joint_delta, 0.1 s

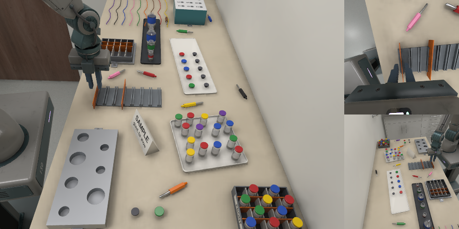R joints -23 7 9 137 -1 36 -47, 333 166 55, 0 1 -100, 98 -18 0, 16. Torso joints 477. Camera 404 -495 587, 20 66 -72, 97 -22 7

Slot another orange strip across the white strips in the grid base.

R501500499502501497498500
